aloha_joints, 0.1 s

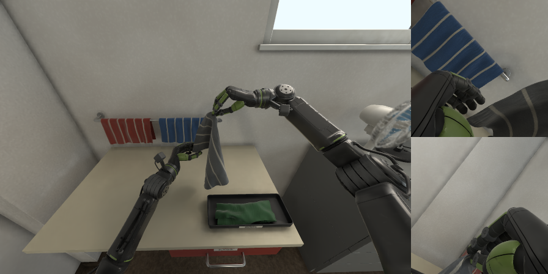R joints 82 33 -58 69 143 -62 -61, 553 -38 1178, 3 74 -67, 2 67 74, 0, tips 14 43 124, 24 53 126, 5 43 124, -13 47 122, -27 49 109. L joints 18 11 -21 110 10 -34 95, 577 42 995, 50 -86 -7, -86 -50 -1, 46, tips 15 -16 124, 21 -78 126, 4 -77 125, -13 -78 121, -27 -80 109. Torso joints 393. Base. Head 0 34. Camera 112 -1 1380, 82 0 -57, 0 -100 0
[0.309, 0.198, -0.370, 1.913, 0.180, -0.599, 1.658, 0.48, 0.015, -0.016, 0.124, 0.021, -0.078, 0.126, 0.004, -0.077, 0.125, -0.013, -0.078, 0.121, -0.027, -0.080, 0.109, 1.428, 0.571, -1.005, 1.213, 2.497, -1.083, -1.059, 0.00, 0.014, 0.043, 0.124, 0.024, 0.053, 0.126, 0.005, 0.043, 0.124, -0.013, 0.047, 0.122, -0.027, 0.049, 0.109, 0.393, 0.000, 0.000, 0.000, -0.002, 0.602]

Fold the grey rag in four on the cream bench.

[0.309, 0.196, -0.370, 1.913, 0.179, -0.599, 1.657, 0.47, 0.015, -0.019, 0.124, 0.021, -0.075, 0.126, 0.004, -0.075, 0.125, -0.013, -0.076, 0.121, -0.027, -0.078, 0.109, 1.429, 0.570, -1.005, 1.212, 2.498, -1.083, -1.059, 0.00, 0.019, 0.071, 0.110, 0.020, 0.034, 0.118, 0.005, 0.039, 0.120, -0.013, 0.048, 0.122, -0.027, 0.049, 0.109, 0.393, 0.000, 0.000, 0.000, -0.002, 0.602]
